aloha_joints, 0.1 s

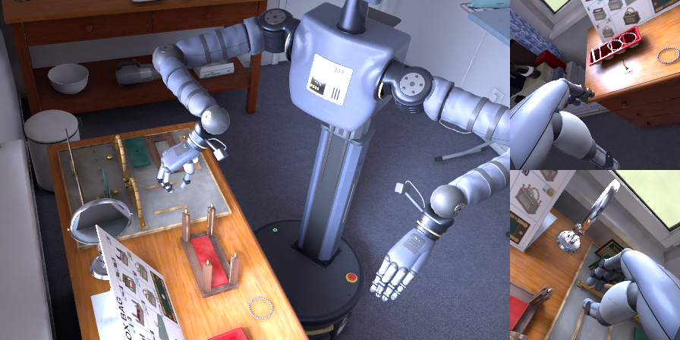R joints 73 40 -84 111 39 -97 98, 548 -180 186, 0 -2 -100, 86 -51 1, 19, tips 15 30 124, 23 64 125, 6 64 125, -10 40 65, -22 39 59. L joints 46 94 -57 117 76 -44 20, 461 420 223, 0 0 -100, -99 17 0, 96, tips 15 12 123, 21 -106 124, 4 -106 125, -13 -107 122, -28 -104 102. Torso joints 761. Base. Camera 1311 552 1202, -63 -40 -67, -60 79 9
[0.808, 1.644, -0.987, 2.036, 1.327, -0.766, 0.344, 1.00, 0.015, 0.012, 0.123, 0.021, -0.106, 0.124, 0.004, -0.106, 0.125, -0.013, -0.107, 0.122, -0.028, -0.104, 0.102, 1.269, 0.694, -1.462, 1.929, 0.675, -1.697, 1.711, 0.20, 0.015, 0.030, 0.124, 0.023, 0.064, 0.125, 0.006, 0.064, 0.125, -0.010, 0.040, 0.065, -0.022, 0.039, 0.059, 0.761, 0.000, 0.000, 0.000]

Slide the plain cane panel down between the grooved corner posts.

[0.808, 1.644, -0.987, 2.036, 1.327, -0.766, 0.344, 1.00, 0.015, 0.012, 0.123, 0.021, -0.106, 0.124, 0.004, -0.106, 0.125, -0.013, -0.107, 0.122, -0.028, -0.104, 0.102, 1.263, 0.851, -1.458, 1.987, 0.683, -1.619, 1.653, 0.21, 0.015, 0.028, 0.125, 0.023, 0.065, 0.126, 0.006, 0.065, 0.126, -0.010, 0.040, 0.066, -0.022, 0.039, 0.060, 0.761, 0.000, 0.000, 0.000]
